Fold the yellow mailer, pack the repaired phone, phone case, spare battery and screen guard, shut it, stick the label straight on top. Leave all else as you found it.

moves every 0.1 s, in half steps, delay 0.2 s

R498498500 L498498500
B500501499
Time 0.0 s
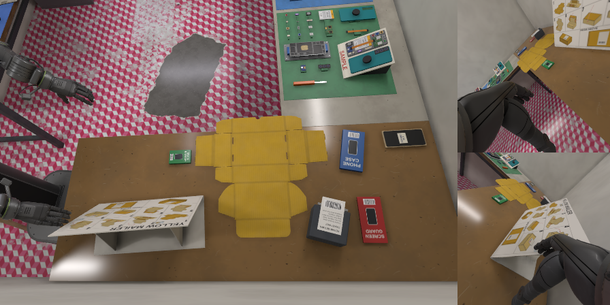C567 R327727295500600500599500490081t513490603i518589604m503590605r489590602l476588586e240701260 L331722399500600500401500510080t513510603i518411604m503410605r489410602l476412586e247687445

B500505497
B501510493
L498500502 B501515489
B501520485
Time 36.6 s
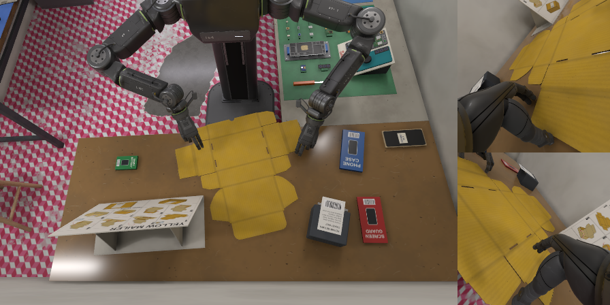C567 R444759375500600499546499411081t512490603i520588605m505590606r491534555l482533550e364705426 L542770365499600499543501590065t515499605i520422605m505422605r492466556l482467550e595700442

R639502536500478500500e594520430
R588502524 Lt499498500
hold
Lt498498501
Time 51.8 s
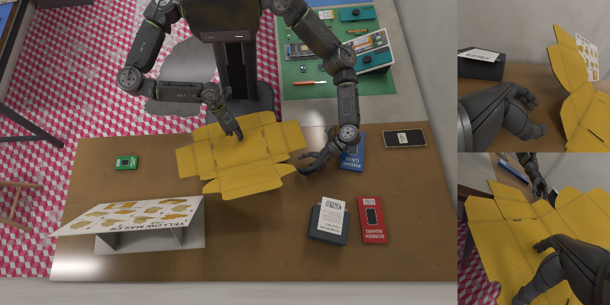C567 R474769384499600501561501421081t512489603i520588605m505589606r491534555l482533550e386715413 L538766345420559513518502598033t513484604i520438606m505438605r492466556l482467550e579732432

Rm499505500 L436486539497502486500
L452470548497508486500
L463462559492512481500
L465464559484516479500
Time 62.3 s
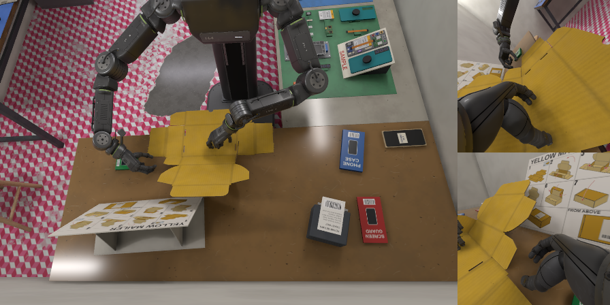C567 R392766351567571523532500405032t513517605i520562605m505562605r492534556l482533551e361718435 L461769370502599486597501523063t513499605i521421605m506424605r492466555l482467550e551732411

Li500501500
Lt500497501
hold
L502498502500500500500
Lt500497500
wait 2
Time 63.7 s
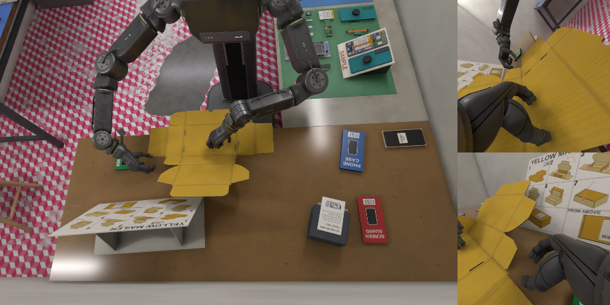C567 R392766352567571523532500405032t513517605i520562605m505562605r492534556l482533551e361718435 L461769370502599486597501523059t513496605i520424605m506424605r492466555l482467550e551732410

R559498467500490500500 L551500488500490500500t500501500 B496495482
R565498464500490500500 L557500487500490500500 B496494480
R570498460498490500500 L561498487500490500500t500499500 B496494478
R574498458498490500500 L565498486500488500500 B496493477
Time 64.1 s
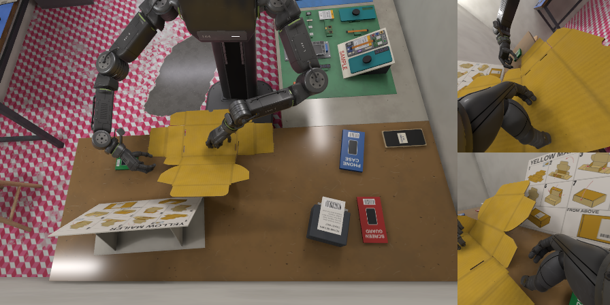C567 R391766352567570523532500405032t513517605i520562605m505562605r492534556l482533551e362719435 L461769370502599486597501523061t512498604i520424605m506424605r492466555l482467550e550731410

R576498456500490502500 L567498486500488500500 B495493477
R574498456500490502500 L565500486500488500500 B495494477
R572496460500488502500 L563500487500490500500 B496494478
R568498462500490500500 L559500487500490500500 B496494480
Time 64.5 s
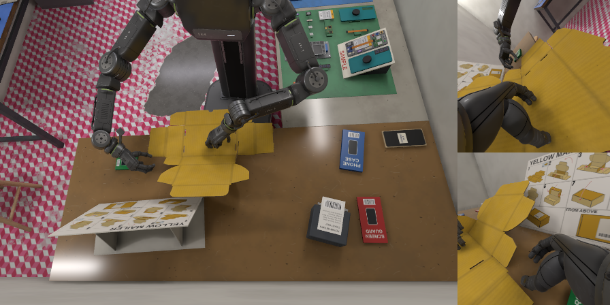C567 R390766352567570522532500405032t513517605i520562605m505562605r492534556l482533551e364719436 L460769370502599486597502523060t512497604i520424605m506424605r492466555l482467550e550730410

R561498465500490500500 L555500487500490500500 B497495483
R553500470500492500500 L547500488500492500500 B497496485
R546496478 L539498491500494500500 B498497487
R537498485500496502500e570484456 L529498494500496500500 B498498491
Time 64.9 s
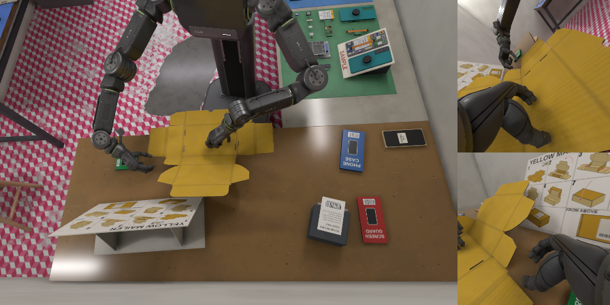C567 R391766352567570523532500405032t513517605i520562605m505562605r492534556l482533551e371719433 L460769370502599486597502523060t512497604i520424605m506424605r492466555l482467550e550728411

R525496494e547490470 L518498498 B499499495
R516498499500498500500 L510500499500498500500
R508498505
hold
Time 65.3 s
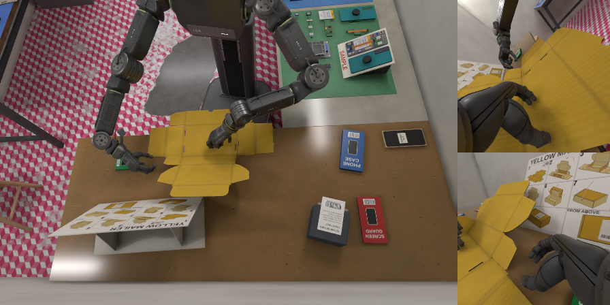C567 R392765351567571523532500405032t513517605i520562605m505562605r492534556l482533551e379716430 L461769370502599486597502523059t512496604i520424605m506424605r492466555l482467550e551727411

hold
hold
Lt500501500
hold
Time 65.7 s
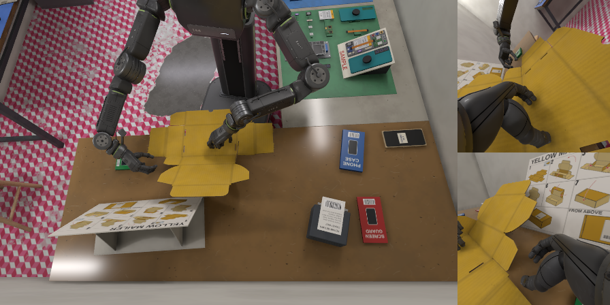C567 R393765351567571523532500405032t513517605i520562605m505562605r492534556l482533551e381716429 L462769370502599486597502523060t512497604i520424605m506424605r492466555l482467550e551727412

Lt500501501
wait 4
R506502503500508500500e455530538 L500502502
R514506505500516500500e424552564 L500506504500498500500t501501499
R519512508500524500500e417558575 L498510504
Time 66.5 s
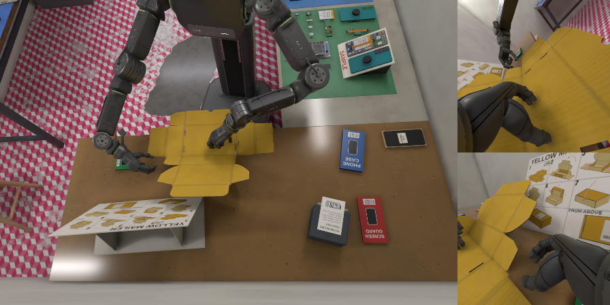C567 R393765351567571523532500405032t513517605i520562605m505562605r492534556l482533551e381715429 L462769370502599486597501523060t512497605i520424605m506424605r492466555l482467550e551727411

R523512510498526500500 L497514506500498500500
R541510508498522498500 L498516504
R561506509
R562492525500500502500
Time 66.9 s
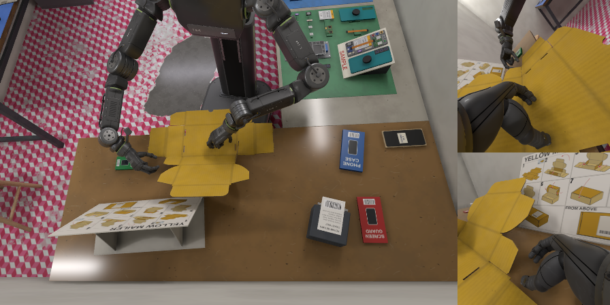C567 R395767351569571514520500402032t513517605i520562605m505562605r492534556l482533551e369723439 L462769370502599486597502524061t511498604i519425605m506424605r492466555l482467550e551727412

R542474552497490510500 Lt503498500i502499500
R524464566493480515500 Lt503498501i502498501
R520460568484474521500i500499500 Lt503498501
R529464557480470522500
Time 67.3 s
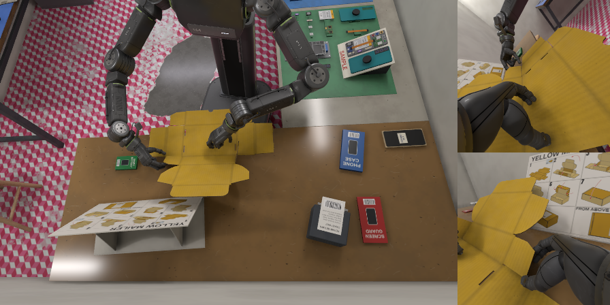C567 R404766356567573513520500402032t513517605i520563605m505562605r492534556l482533551e363726445 L461769370502599486597502525061t511499604i519425605m506424605r492466555l482467550e551727412

R538470547476470522500e470480525 Lt504497501i502497500
R547476536470470519500 Li503497500
R552482525466470517500 Lt504496500
R557490513463472515500i500498500 Li503496500
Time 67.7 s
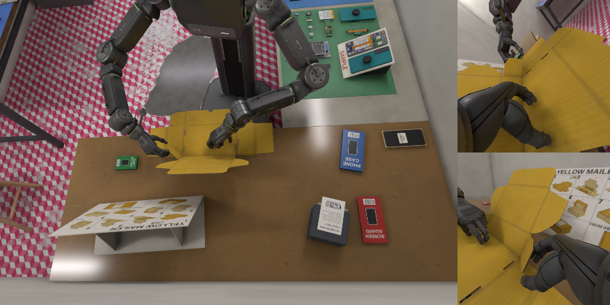C567 R408760366555583513535492407032t513517605i520562605m505562605r492534556l482533551e356724452 L461769370501599486597502525061t511499604i519426606m506424605r492466555l482467550e551727412

R560496501461472513500 Lt504496500
R563506493457478508500
R563512485455484506500 L500516504t504495501i502496499
R560524477456492502500
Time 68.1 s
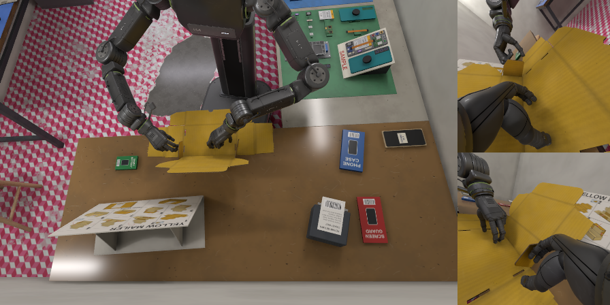C567 R417759367546589503551476417031t513517605i520560605m505562605r492534556l482533551e355724453 L462769370501599486597503525061t512498604i520425606m506424605r492466555l482467550e551727412

R555534473456496500500i500501501
R540532475464498501500i500501500 Lt505495501
Ri500501500
R498494502502500502500m500501500 Li502497500
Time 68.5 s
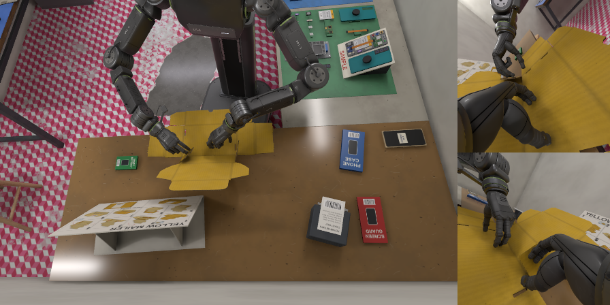C567 R427763363545588483556458429031t513517605i520561606m505561605r492534556l482533551e360730452 L462769370502599486597501525061t512498604i520424605m506424605r492466555l482467550e551727411

R475466516526504506500 Lt505495500
R452450524543506508500
R438450525549508510500t500499500i500501500m500502500
R434454544532506505500t500496500i500505500m500504500e452446522 Lt506494501i502497501
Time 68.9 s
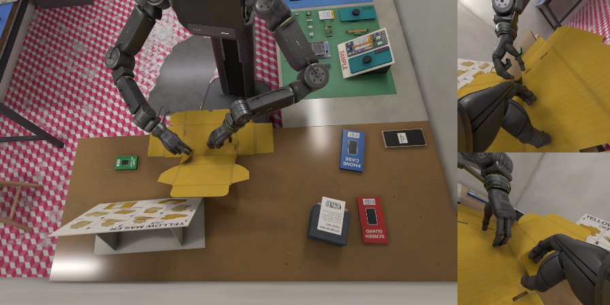C567 R426762363543589484556460428032t513517605i520561605m505561605r492534556l482533551e360731452 L462769370502599486597501525061t512498604i520424605m506424605r492466555l482467550e551727411

R441458575502504498500i500504500e436468571
R469468608477502492500e426488612
R501482631463502489500e432498631 Li501498500
R526494643459500488500
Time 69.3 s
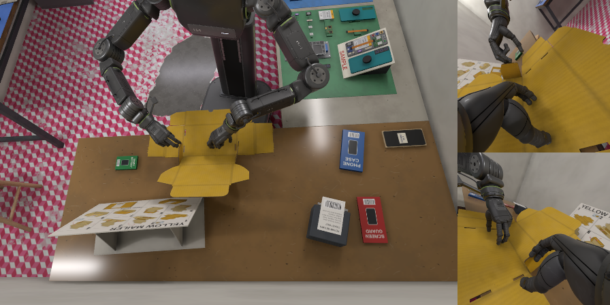C567 R416754372541591495554472421039t512514605i520565605m505565605r492534556l482533551e352722455 L462769370502599486597502525060t512497605i521424606m506424605r492466555l482467550e551727411

R541502648459500488500
R554510645459498486500
R568522638459498486500
R584538622459496486500 Lt506494500
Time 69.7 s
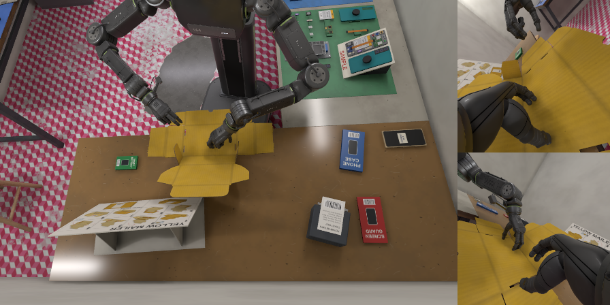C567 R419753394545585474551451429039t512513605i520565605m505566605r492534556l482533551e342722476 L462769370502599486597502524060t512498605i520424606m506424605r492466555l482467550e551727411

R595556603459498486500
R594576572457500486500 Li501498499
R584596545457502486500
R561584511465502489500
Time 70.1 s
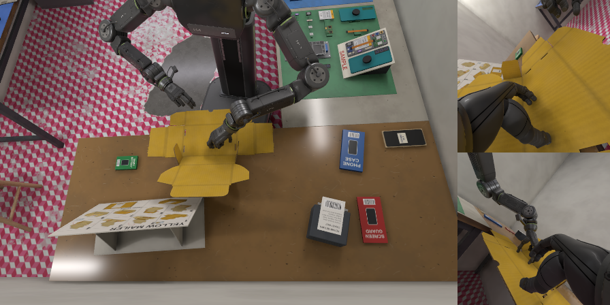C567 R433760413552573456547433443039t512513605i520565605m505566605r492534556l482533551e345734495 L462769370501599486597502524060t512497604i520424606m506424605r492466555l482467550e551727411

R536552481477500492500
R514520455487500493500 Lt507493501
R501504444493500493500
R496492453
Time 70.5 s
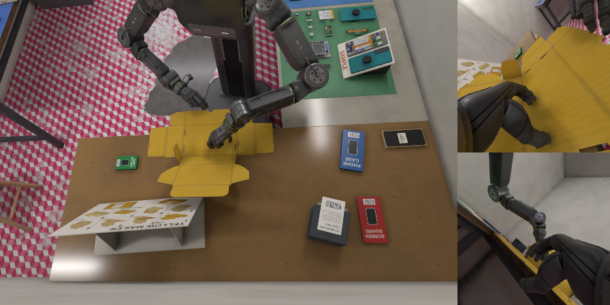C567 R442771414556560443542420457039t512513605i520565605m505566605r492534556l482533551e358749502 L462769370502599486597501524061t512497604i520424605m506424605r492466555l482467550e551727411

R496480474 Li501499501
R499470490500500502500
R500466496502500502500
R501464494504500504500
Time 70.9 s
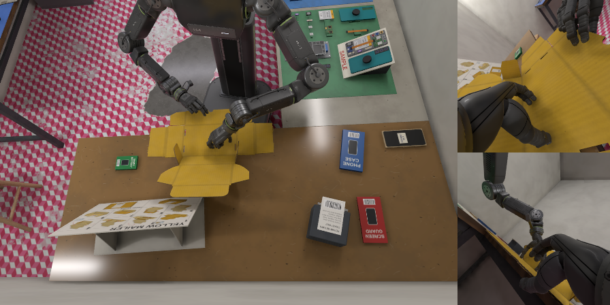C567 R442770407557558441540418459040t513513605i520565605m505566605r492534556l482533551e359750495 L462769370502599486597501524060t513497605i520424605m506424605r492466555l482467550e550727411

R501464492506500505500
R501470494506500505500
Rt499504500 Lt505495500
R500492500502500502500 Lt505496500
